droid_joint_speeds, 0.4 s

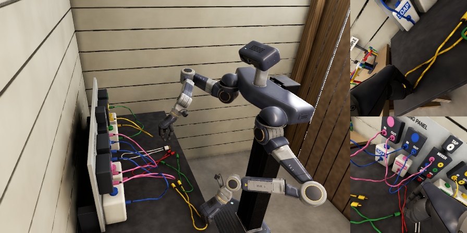R joints 48 95 -93 114 62 -64 76, 479 -113 200, -2 16 -99, 100 3 -2, 2, tips 15 34 124, 16 59 125, 7 44 74, -10 40 65, -21 39 58. L joints 98 63 -122 118 19 -54 47, 385 322 17, -1 11 -99, -100 -7 0, 0, tips 15 -42 125, 17 -51 126, 6 -45 63, -10 -43 56, -22 -42 51. Torso joints 600. Base. Camera 733 996 1014, -23 -83 -51, -97 25 2

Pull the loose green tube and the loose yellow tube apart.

[-0.69, -0.21, -0.33, -0.24, -0.46, -0.08, 0.27, 0.92, 0.000, -0.008, 0.000, -0.002, 0.008, 0.000, 0.000, 0.000, 0.000, 0.000, 0.000, 0.000, 0.000, 0.000, 0.000, 0.00, 0.00, 0.00, 0.00, -0.01, 0.00, 0.00, 1.00, 0.000, 0.000, 0.000, 0.000, 0.000, 0.000, 0.000, 0.000, 0.000, 0.000, 0.000, 0.000, 0.000, 0.000, 0.000, 0.001, 0.000, 0.000, 0.000]
